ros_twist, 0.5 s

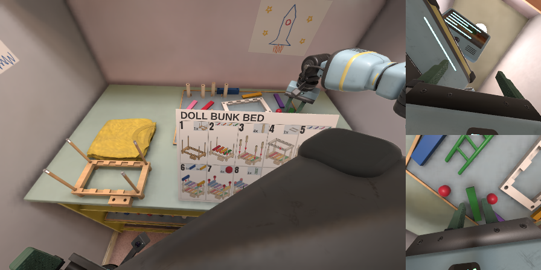R 441 -661 62, 0 1 -100, 90 44 0, 37. L 225 92 306, 0 -20 98, 77 63 13, 110. Base. Head -30 50. Camera 161 -39 548, 56 -32 -76, -50 -87 0

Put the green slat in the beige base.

right_twist: {linear: {x: 0.007, y: -0.022, z: -0.034}, angular: {x: -0.01, y: 0.00, z: 0.00}}
right_gripper: {position: 0.037}
left_twist: {linear: {x: 0.000, y: 0.000, z: 0.000}, angular: {x: 0.00, y: 0.00, z: 0.00}}
left_gripper: {position: 0.110}
cmd_vel: {linear: {x: 0.000, y: 0.000}, angular: {z: 0.000}}
head: {pan: 0.00, tilt: 0.00}
